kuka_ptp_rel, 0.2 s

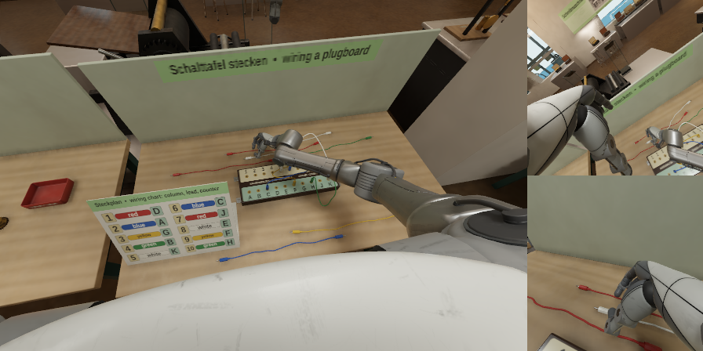R joints 35 27 -59 70 37 -22 62, 700 -73 860, -4 57 -82, 100 5 -1, 12, tips 16 31 122, 18 71 124, 7 47 80, -11 43 71. L joints 117 32 -69 85 -98 95 -102, 553 -106 1473, 0 0 -100, -100 0 0, 73, tips 9 10 133, 16 -112 134, 6 -47 80, -11 -44 71. Torso joints 927. Base. Head -10 59. Camera 124 -14 1610, 50 -9 -86, -18 -98 0

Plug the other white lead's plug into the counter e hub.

R: PTP_REL {A1 -0.12, A2 -0.80, A3 0.13, A4 -1.37, A5 -0.28, A6 0.72, A7 -0.19}
R: GRIP(11.8)
L: PTP_REL {A1 0.05, A2 -0.09, A3 -0.01, A4 -0.07, A5 0.00, A6 0.03, A7 0.02}
L: GRIP(73.8)
